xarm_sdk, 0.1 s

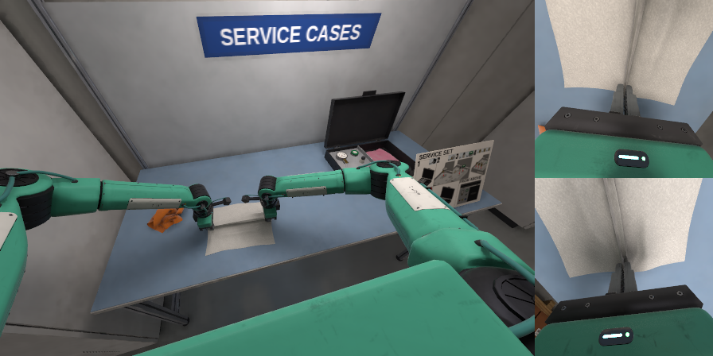R 544 -131 22, 0 0 -100, 100 -8 0, 3. L 565 117 23, 0 0 -100, -100 7 0, 3. Base. Head -14 46. Camera 136 -20 721, 67 -17 -72, -25 -97 0
right.set_servo_cartesian([544.5, -131.1, 21.6, 179.9, 0.3, 85.5])
right.set_gripper_position(22)
left.set_servo_cartesian([564.9, 117.2, 22.5, -179.8, 0.2, -94.3])
left.set_gripper_position(26)
base.move(0.0, 0.0, 0.0)
head.move(-14.4, 45.8)

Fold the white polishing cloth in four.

right.set_servo_cartesian([541.3, -131.2, 45.7, 179.9, 0.3, 85.4])
right.set_gripper_position(12)
left.set_servo_cartesian([562.0, 117.9, 47.7, -179.7, 0.3, -94.2])
left.set_gripper_position(11)
base.move(0.0, 0.2, 0.0)
